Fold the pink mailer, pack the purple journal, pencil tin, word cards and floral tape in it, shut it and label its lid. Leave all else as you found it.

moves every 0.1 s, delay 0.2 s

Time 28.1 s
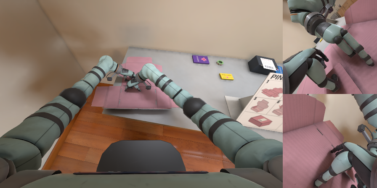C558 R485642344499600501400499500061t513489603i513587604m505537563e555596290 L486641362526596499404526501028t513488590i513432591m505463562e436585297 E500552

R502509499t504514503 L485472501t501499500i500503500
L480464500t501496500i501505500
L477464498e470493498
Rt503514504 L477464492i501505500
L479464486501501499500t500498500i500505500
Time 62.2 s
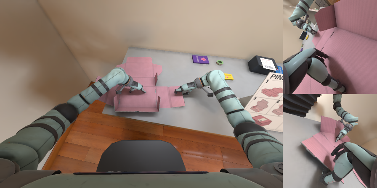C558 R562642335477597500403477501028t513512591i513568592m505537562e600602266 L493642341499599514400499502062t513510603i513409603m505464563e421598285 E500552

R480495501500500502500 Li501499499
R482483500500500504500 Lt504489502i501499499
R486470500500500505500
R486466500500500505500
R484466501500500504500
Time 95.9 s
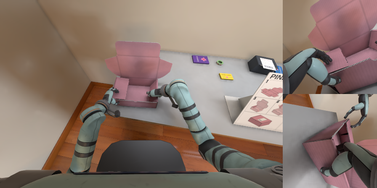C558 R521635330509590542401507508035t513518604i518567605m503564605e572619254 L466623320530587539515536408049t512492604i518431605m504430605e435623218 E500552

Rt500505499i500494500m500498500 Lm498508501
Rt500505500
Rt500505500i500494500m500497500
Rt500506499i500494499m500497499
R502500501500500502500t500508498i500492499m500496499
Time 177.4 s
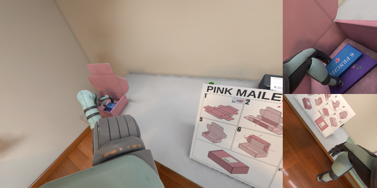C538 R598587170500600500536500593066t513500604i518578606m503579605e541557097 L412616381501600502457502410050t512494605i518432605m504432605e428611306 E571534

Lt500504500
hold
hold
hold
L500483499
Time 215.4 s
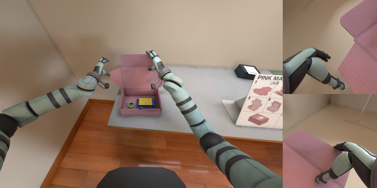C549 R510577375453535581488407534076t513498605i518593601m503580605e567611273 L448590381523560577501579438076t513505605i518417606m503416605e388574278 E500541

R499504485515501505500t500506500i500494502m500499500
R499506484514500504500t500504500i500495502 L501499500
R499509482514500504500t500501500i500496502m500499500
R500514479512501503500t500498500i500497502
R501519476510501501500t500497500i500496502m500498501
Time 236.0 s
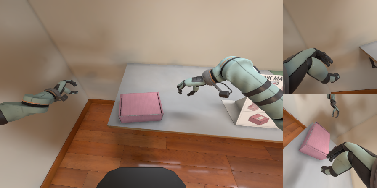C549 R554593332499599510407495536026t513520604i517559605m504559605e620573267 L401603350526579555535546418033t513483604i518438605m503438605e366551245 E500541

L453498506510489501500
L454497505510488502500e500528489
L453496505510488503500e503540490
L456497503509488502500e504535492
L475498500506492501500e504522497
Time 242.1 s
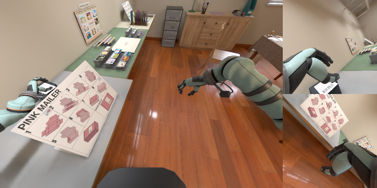C549 R554593332499599510407496536026t513520604i517559605m504559605e620573267 L365601355504563578552565445033t513483604i518438605m503438605e367568239 E500541

E524497
E553492
E578489
E585488
E569490
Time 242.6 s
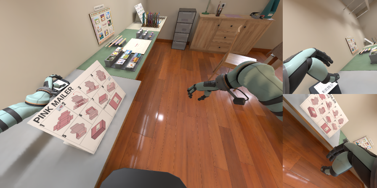C547 R572594320501599510414496552026t513520604i517559605m504559605e625574245 L389602377518563576542565436033t513483604i518438605m503438605e371568261 E510540

hold
hold
hold
hold
hold
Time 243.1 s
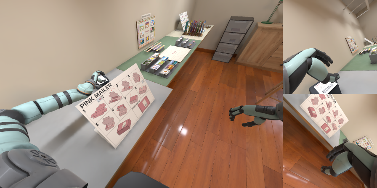C545 R591595300504599510429496570026t513520604i517559605m504559605e626575214 L428603398535563569526565428033t513483604i518438605m503438605e383569290 E524538

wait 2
L497509504504494502500
L494521509508488505500
L493525510509486506500
L493525510509485505500e526540506
L493526510510485505500e530537508
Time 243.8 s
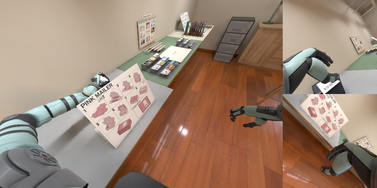C545 R592595300504599510429496570026t513520604i517559605m504559605e626575214 L425612403519557580532574440033t513483604i518438605m503438605e388582291 E524538

L493525510509486506500
L493522511508487505500
L493518511507489504500
L492511510505493503500
L490505510502496501500
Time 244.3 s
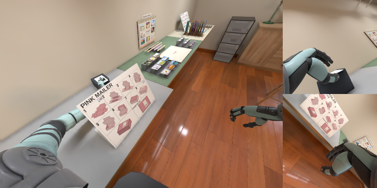C545 R592594299504599510429496570026t513520604i517559605m504559605e626575214 L420624409496545589536584459033t513483604i518438605m503438605e405598296 E524538

L488501510
L489499510
L493498506
hold
hold
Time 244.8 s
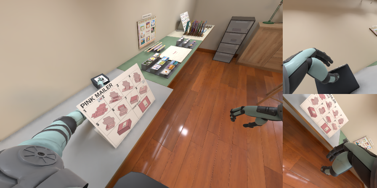C545 R592594299504599510429496570026t513520604i517559605m504559605e626575214 L415626415493543590537585462033t513483604i518438605m503438605e411597301 E524538

Lt500498500i500502500m500502500
Lt500496500i500504500m500505500
Li500504500
Lt500496500i500504500m500505500
Li500504500m500505500
Lt500497500i500504500m500505500
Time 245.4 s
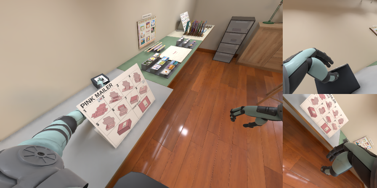C545 R592595299504599510429496570026t513520604i517559605m504559605e626575214 L415626415492544590537585462024t513479604i518442605m504443605e410597301 E524538

Lt500497500i500504500m500505500
Lt500497500i500504500m500505500
Lt500497500i500504500m500505500
Lt500497500i500504500m500505500
Lt500497500i500505500m500505500
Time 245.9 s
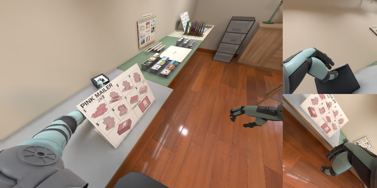C545 R592595299504599510429496570026t513520604i517559605m504559605e626575214 L415626415492544590537585462014t513476604i518448605m504451605e410597301 E524538

Lt500496500i500505500m500505500
Lt500496500i500505500m500500499
Lt500496500i500505500m500499499
Lt500496500i500505500
Lt500496500
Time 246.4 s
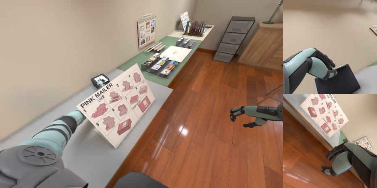C545 R592595299504599510429496570026t513520604i517559605m504559605e626575214 L415625415492544590537585462005t513471604i518455606m503453605e410597301 E524538

Lt500497499i500503499m500502500
Lt501492497i499506497m500504499
Lt501486494i499509495m500506497
hold
Lt501486495m501507497
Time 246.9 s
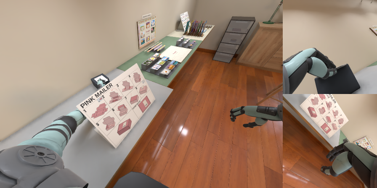C545 R592595299504599510429496570026t513520604i517559605m504559605e626575214 L415625415492543590537585462000t513468604i517459605m503453605e410597301 E524538

hold
L500498498
L501492497i499509497
L502484496i499509496
L503474494i499511495
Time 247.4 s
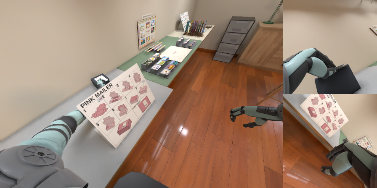C545 R592595299504599510429496570026t513520604i517559605m504559605e626575214 L415624414492543590537585462000t513466603i518458605m504454605e410597300 E524538

L505466493
L505464493501501500500e483488496
L504466492501503500500
L506470486500506500500
L508472479500510500500
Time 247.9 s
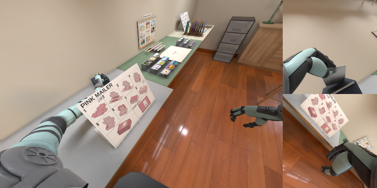C545 R592594299504599510429496570026t513520604i517559605m504559605e626575214 L418608412494543590536585462000t513466603i518459605m504455604e400592297 E524538

L509474472501513500500
L511476468501516500500
L512478467500517500500
L512480469500516500500e478480479
L507487480500510500500t503488496i498510496m499505498e489491486
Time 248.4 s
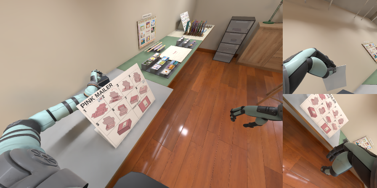C545 R592594299504599510429496570026t513520604i517559605m504559605e626575214 L424595397516544589526585454000t513466603i518459605m504455604e384580286 E524538

L502495493e497499495
Le500500500
hold
L500498499501500500500
hold
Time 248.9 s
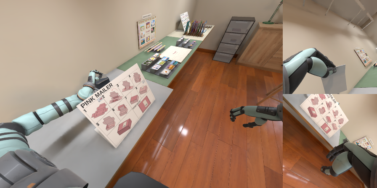C545 R592595300504599510429496570026t513520604i517559605m504559605e626575214 L426593392524544587521585451000t513466604i517458605m503457604e381578283 E524538

hold
hold
L500498499 B497500506
B493500516
B488500528
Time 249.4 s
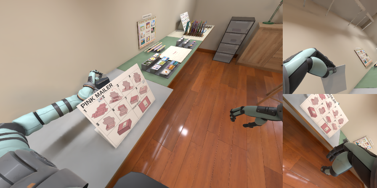C545 R592595299504599510429496570026t513520604i517559605m504559605e625575214 L426593392524543587521585452000t513466604i517458605m503457604e381578282 E524538

B483501539
B479501549
B475500558
B472499565
B470500571
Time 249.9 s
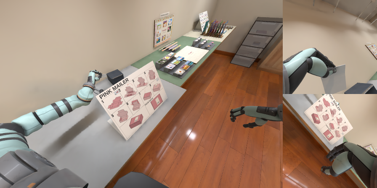C545 R592595299504599510429496570026t513520604i517559605m504559605e626575213 L426593392524543587522585452000t513466604i517458605m503457604e381578282 E524538

Lt502488495i500512495m501503499 B469500574
B467499576
B467499576
B468500575
B470500571
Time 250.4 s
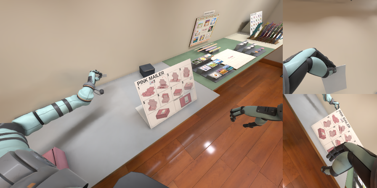C545 R592595299504599510429496570026t513520604i517559605m504559605e626575214 L426593392524543587522585452000t513466604i517459605m504456605e381578282 E524538

B473500565
B476500557
B479500549
B483500539
B488500529
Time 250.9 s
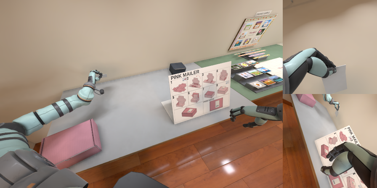C545 R592595300504599510429496570026t513520604i517559605m504559605e626575214 L426593392524543587521585452000t513466604i517459605m504456605e382578283 E524538

B493500517
B497501507
B497503508
B494505518
B490509531
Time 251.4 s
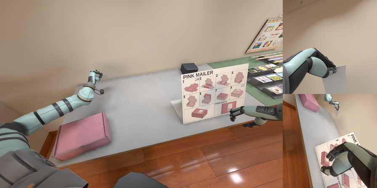C545 R592595300503599510429496570026t513520604i517559605m504559605e625575214 L426593392524543587521585452000t513466604i517459605m504456605e381578283 E524538

B487512542
B483515552
B480517560
B478519568
B476520573
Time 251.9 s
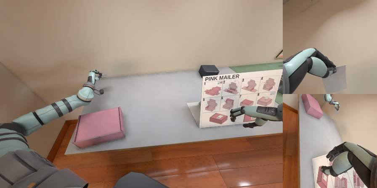C545 R591595299504599510429496570026t513520604i517559605m504559605e626575214 L426593392524543587521585452000t513466604i517459605m504456605e381578282 E524538

B475521575
B475521576
B475521575
B476520572
B478518568
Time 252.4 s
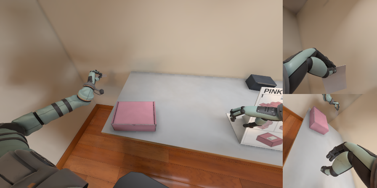C545 R592595299504599510429496570026t513520604i517559605m504559605e626575214 L426593392524543587522585452000t513466604i517459605m504456605e381578282 E524538

B480516560
B483515552
B487512542
B490509532
B494506520
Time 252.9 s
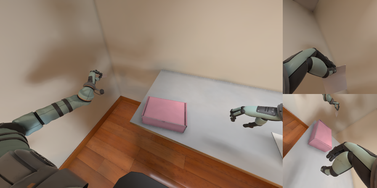C545 R592594300504599510429496570026t513520604i517559605m504559605e627575214 L427593392524543587522585452000t513466604i517459605m504456605e382578283 E524538

hold
hold
hold
Li499510495m500504497
hold
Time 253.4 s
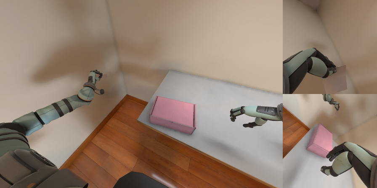C545 R592595300503599510429496570026t513520604i517559605m504559605e625575214 L426593392524543587521585452000t513466604i517459605m504456605e381578283 E524538

hold
hold
hold
hold
L520498489500504500500
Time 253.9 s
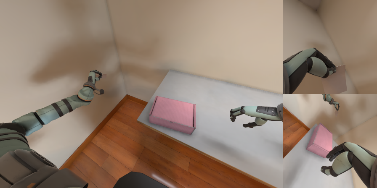C545 R592595300504599510429496570026t513520604i517559605m504559605e626575214 L426593392524543587521585452000t513466604i516458605m504457604e381578283 E524538

L538498480500508500500e502504500
L544499477500509500500e503505502
L546499477500509500500e505507504
L546499477500509500500e506508505
L546499477500510500500e507508506
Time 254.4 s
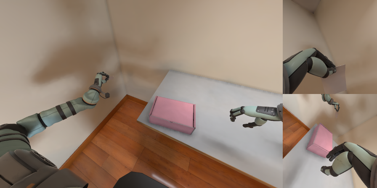C545 R592595300504599510429496570026t513520604i517559605m504559605e626575214 L445593383534543583516585450000t513466604i516458605m504457604e382580283 E524538

L545499477500510500500e509509507
L545499477500510500500e511510509
L545499477500510500500e512512510
L545499477500510500500e514513511
L545498478500510500500e516512512
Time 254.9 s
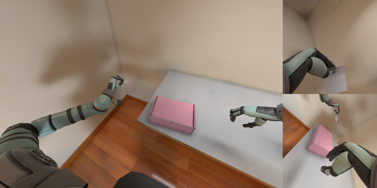C545 R592595300504599510429496570026t513520604i517559605m504559605e626575214 L470593371548543576506585448000t513466604i516458605m504457604e387586287 E524538

L545498478499510500500e518512512
R497500503500499500500 L545499477499510500500i500512495m500503499e520513513
R494502509500498500500 L545499477500510500500e522513513
R491504514500497500500 L545499478500510500500e524513514
R490505517500497499500 L545499478500509500500e526512514
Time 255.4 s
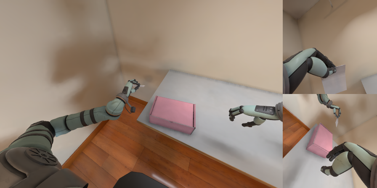C545 R590595302503599510428496569026t513520604i517559605m504559605e625576217 L495593359560544567497585447000t513466604i517458605m503456604e398593293 E524538

R489506518500497499500 L544501478500509500500e527512513
R489505518500497500500 L543501478500509500500e528511511
R489505518501497500500 L541503477499509500500e528512509
R489505518501496500500 L539505477499508500500e528512506
R489505518500496500500 L537508478500507500500e528512504
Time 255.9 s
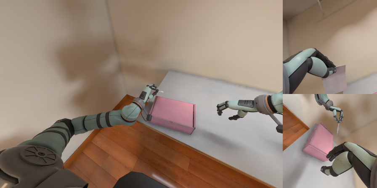C545 R585599312504599510424496565026t513520604i517559605m504559605e620579228 L520595346570544556489584448000t513466604i517459605m503456604e413601299 E524538

R489505518500497499500 L536509478500507500500e528511503
R489505518500497499500 L534510478500507500500e527511501
R489505518501497499500 L530512480500506500500e524510499
R489505518501497500500 L520516485500504500500e517509496
R489505517500496500500 L509519490
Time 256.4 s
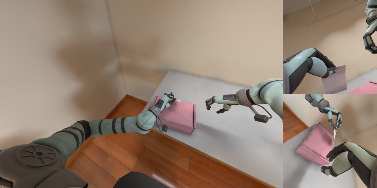C545 R579603323504599509420497560026t513520604i517559605m504559605e614581239 L540601334577544547482585450000t513466604i517459605m503456604e428607300 E524538

R489504518500496499500 L501520492499501500500
R489505518501497499500 L497519492498501500500
R489505518501497500500 L496519491
R489505518500497500500 L497518491498500501500e498504493
R489505518500497499500 L497517492498500501500
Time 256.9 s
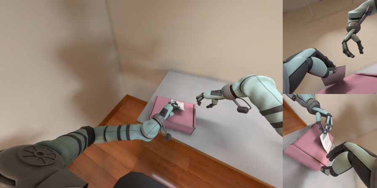C545 R573607333503599509416497554026t513520604i517559605m504559605e607581249 L542612329578545544481584448000t513466604i517459605m503456604e429612294 E524538

R490505516501497499500 L497515493498500501500
R493503509 L498509495
hold
hold
R501498499500500500500
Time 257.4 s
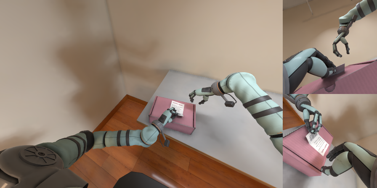C545 R570610340503599510414498550026t513520604i517559605m504559605e601580256 L541619327577547543480582446000t513466604i517459605m503456605e428614291 E524538

R500498499
hold
hold
L499499499
hold
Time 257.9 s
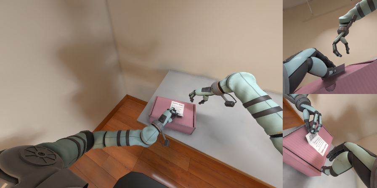C545 R570609340503599510414498550026t513520604i517559605m504559605e601580256 L541619327577547543480582446000t513466604i517459605m503457604e428614291 E524538

L499499500
hold
hold
hold
R483504506 L500499494500497500500
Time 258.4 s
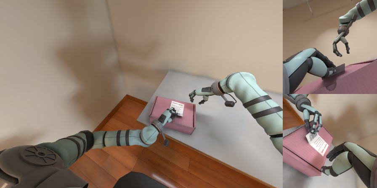C545 R570609340503599510414498550026t513520604i517559605m504559605e601580256 L540619327577547543480582446000t513466604i517459605m503457604e428614291 E524538

R465509512 L499499489500495500500
R458510514 L498498492
R460510513 L499498497
R470514509
R481518505
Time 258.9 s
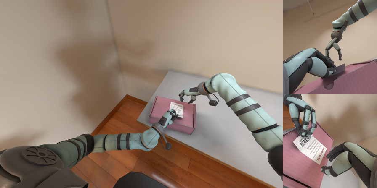C545 R554615346504600509414498550026t513520604i517559605m504559605e591582263 L540619324575547547483582445000t513466604i517459605m503457604e429616288 E524538

R491517502
R498514499 Lt501491497i500508497m500502499
R500507498 Lt500497499i500503499m500501500
R501505498 Lt500501500i499500500m500499500
Li500499500m500498500
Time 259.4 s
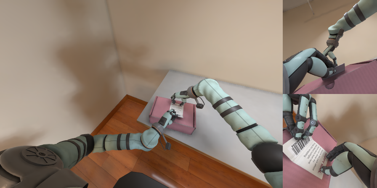C545 R548622348503599510414498550026t512520604i517558605m504559605e586585264 L540620325575547547483582445000t512467604i518459605m503457605e429616288 E524538

Lt501501500i500497500m500497500
Ri501500501 Lt501502500i500494501m500497500
Lt502506500i500490500m500494500
Rt501499501i501501501 Lt502510500i500484499m500492500
Lt502511500i500489499m500493501
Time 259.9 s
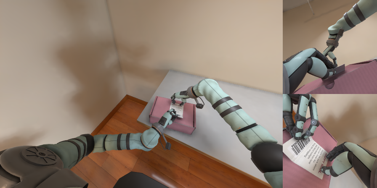C545 R548622348503599510414498550026t512520604i517558605m504559605e586584265 L540619325575547547483582445004t511470604i517455606m503453604e429616289 E524538

Lt502509500i500494500
Lt503506500
Rt501499501 Lm500499500
Li501500500
Ri501502500 Lt503503501
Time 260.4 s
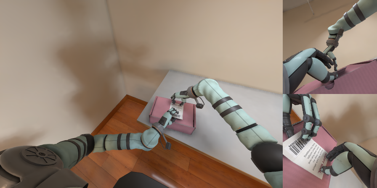C545 R548622348503599510414498550026t513520605i518558606m504559605e586584265 L540619325575547547483582445022t512479604i517445606m503446605e429616289 E524538

Lt503503501
L499499498
L496498493t503502501
Rt501498500 L492498487t503502501
L488498482e489502493
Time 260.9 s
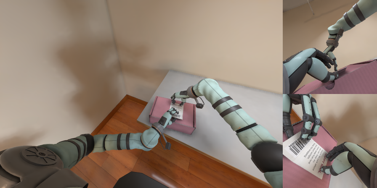C545 R548621348504599510414499550026t513521605i519559606m504559605e586584265 L540619324575547547483582446022t513480604i518445605m503445605e429616288 E524538

Ri499500500 L488498482t501500500e489501493
L489502480t499500500e490503489
L492506478t498499500e492504486
L496514482t498496500e497505487
L500521488t498496500e501505489
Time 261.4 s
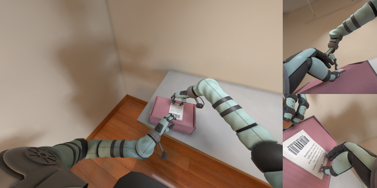C545 R548621348504599510414498550026t512520604i518559605m504559605e586584265 L534620314575547547483582445023t514480605i518445605m503445605e423618282 E524538

Rt502498500 L503523495e505505493
L505521499e507504496
Ri500500499 L505517503e507502500
Ri499500500 L504511506
Rt502498501 L502505504
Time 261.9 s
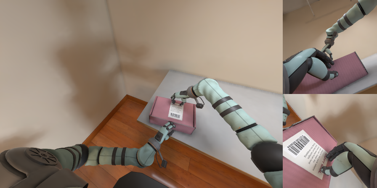C545 R548622348503599510414498550027t512520604i518559605m504559605e586584265 L535632311575547547483582446019t513476605i518445605m503445605e425620279 E524538

Rt501501500i500499500 L501501501
Rt501507499i500496499m500498499
Rt501511498i500493499m500496499
R501504498
R497504491t501510498 Lm500499501
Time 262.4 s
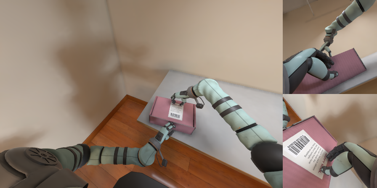C545 R549622348504599510414498550022t512522604i517556604m504557604e586584265 L535633312575547547483582446018t513476605i518445605m503446605e426620279 E524538

R494504483t501504499m499500500 Lm500498501
R494504478t501498501i501502501m500502501
R493503476m500499500
R493503477t500496502m500499501
R493503478t500496501i500503501 Lm500497501
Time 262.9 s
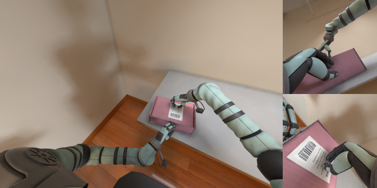C545 R545622339503599510414498551012t512529603i517552604m504555604e591589259 L535633312575547547483582446018t513476605i518445605m504446605e425620279 E524538

R493503477t501495501i500504501
R493503477m500501500
R493503477
R493503479t502496501
R496503486i501504501 Lm500496501
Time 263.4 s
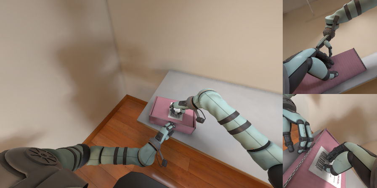C545 R541622328504599510414498551015t511526603i517553604m503555605e596593252 L535633312575547547483582445018t513476605i518445605m504446605e425620279 E524538

R498501494
R500494498t502495501i501504501m500503500
R500486498i500504501
R500480498t500496501i500503501 Lm499498500
R500480498
